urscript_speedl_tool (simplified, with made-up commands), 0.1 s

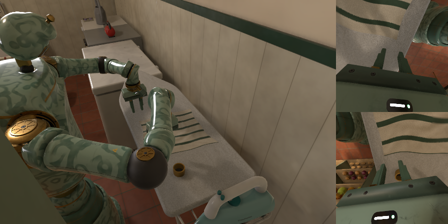R -46 597 584, -3 100 -2, 85 3 53, 34. L -183 617 861, 1 100 0, -91 1 -41, 34. Camera 1561, -3 60 80, 100 5 0

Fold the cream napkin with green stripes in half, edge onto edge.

right: speedl(in_tool([0.049, -0.057, 0.093, -0.20, -0.04, 0.53]), a=5)
right: rq_move(176)
left: speedl(in_tool([0.104, -0.003, 0.044, 0.06, -0.03, 0.26]), a=5)
left: rq_move(177)
